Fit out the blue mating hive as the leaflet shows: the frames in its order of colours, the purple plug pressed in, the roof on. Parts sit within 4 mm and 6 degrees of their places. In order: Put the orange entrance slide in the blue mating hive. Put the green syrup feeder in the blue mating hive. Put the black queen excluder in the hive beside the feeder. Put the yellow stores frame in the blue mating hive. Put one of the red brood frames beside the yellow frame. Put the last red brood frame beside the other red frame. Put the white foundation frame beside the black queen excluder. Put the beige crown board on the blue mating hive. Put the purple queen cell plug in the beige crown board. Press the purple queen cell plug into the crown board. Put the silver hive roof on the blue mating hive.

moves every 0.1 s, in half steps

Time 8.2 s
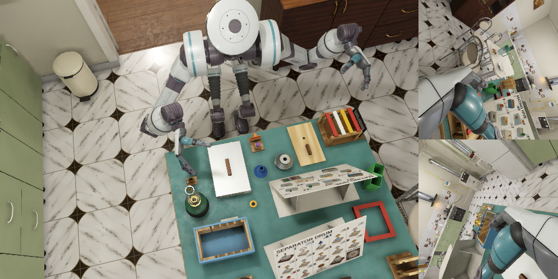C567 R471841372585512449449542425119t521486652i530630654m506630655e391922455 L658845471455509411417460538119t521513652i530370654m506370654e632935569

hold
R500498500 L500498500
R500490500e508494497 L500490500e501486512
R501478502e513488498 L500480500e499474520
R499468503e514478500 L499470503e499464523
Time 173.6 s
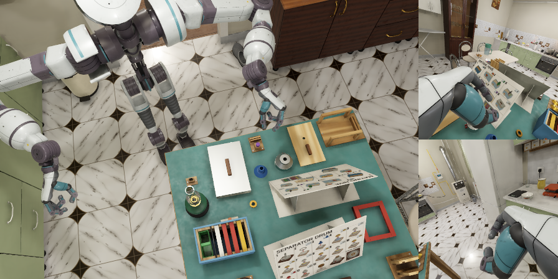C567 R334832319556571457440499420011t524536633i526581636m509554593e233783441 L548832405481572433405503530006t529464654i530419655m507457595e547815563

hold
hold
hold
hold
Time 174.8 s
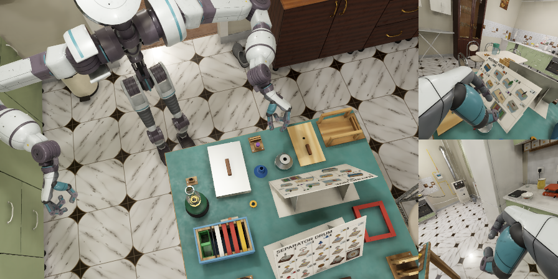C567 R334832319556571457440499420011t524536633i526581636m509554593e232783441 L558844409487573433403503522006t529464654i530419655m507457595e543818567

L567582532503478498500
L567586532503478498500e475544505
L567586532506476498500
L569584530506476498500
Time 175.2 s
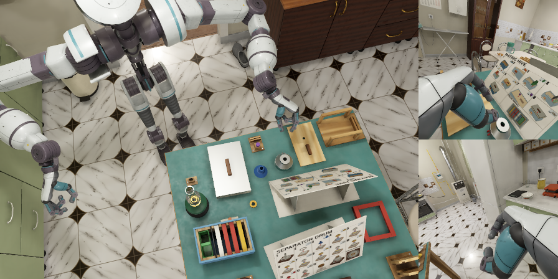C567 R334832319556571457440499420011t524536633i526581636m509554593e232783441 L574863416498575434400503506006t529464654i530419655m507457595e539827569

L567586532506476498500
L567588532506476498500e478548489
L567586532504476499500e480546485
L566584530504478499500e480544482
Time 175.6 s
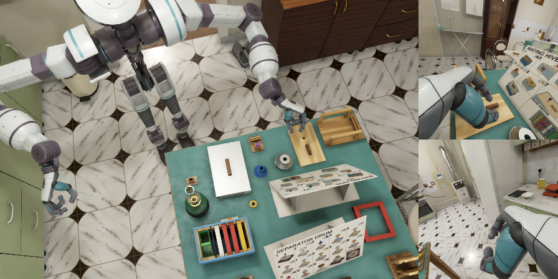C567 R334832319556571457440499420011t524536633i526581636m509554593e232783441 L588880423508578438400503491006t529464654i530419655m507457595e534836567

L565580528504480499500
L557566524504484499500
L546560522504486499500
L533542514502490499500
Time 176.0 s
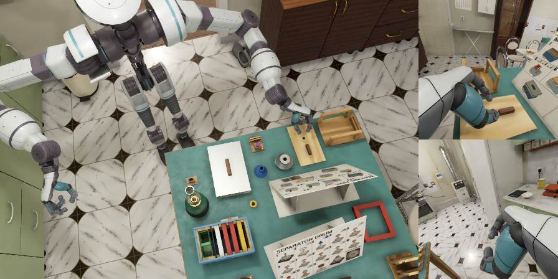C567 R334832319556571457440499420011t524536633i526581636m509554593e232783441 L600895428515580441402503480006t529464654i530419655m507457595e530844564

L523528509502494499500
L511512505
hold
hold
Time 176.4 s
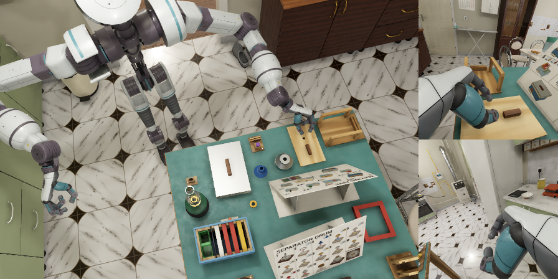C567 R334832319556571457440499420011t524536633i526581636m509554593e232783441 L603898429517580442403504477006t529464654i530419655m507457595e529846563

L500500500
hold
L502504496
L504510488e503506486
L506518474e503514472
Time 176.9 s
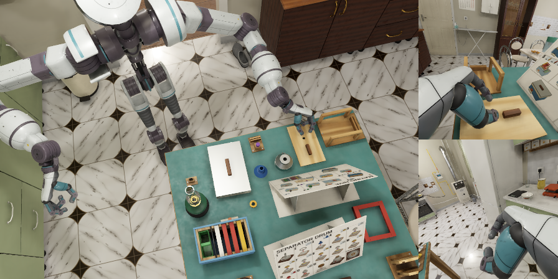C567 R334832319556571457440499420011t524536633i526581636m509554593e232783441 L603899428517580442403504477006t529464654i530419655m507457595e529846562

L510526462501500502500
L512530453
L512538451502502503500
L511538459
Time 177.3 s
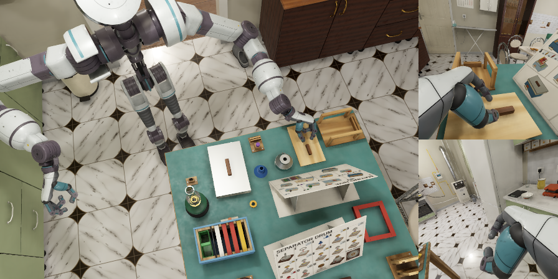C567 R334832319556571457440499420011t524536633i526581636m509554593e233783441 L605906419515581443402503478006t529464654i530419655m507457595e529852552

L508534476
L502532489
L501526497
L500516500e497504495
